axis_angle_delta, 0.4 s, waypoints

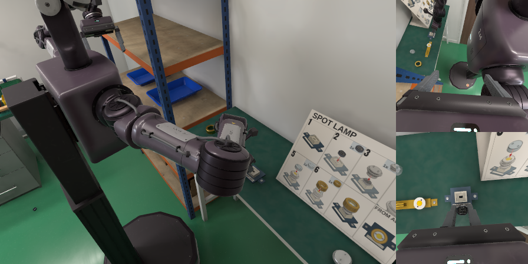R 418 -320 875, 41 -3 -91, -9 -100 0, 26. L 199 177 1283, -13 -59 -80, -99 5 12, 110. Base. Camera -88 -788 1621, 43 65 -63, 78 -62 -11

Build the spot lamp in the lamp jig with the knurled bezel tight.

right position: 1.3 0.0 -0.2; rotation: -0.41 0.91 -0.03 0.6; gripper: 2.3
left position: 0.0 0.1 0.0; rotation: 0.02 -0.96 -0.27 0.4
base: 0.0 0.0 0.0
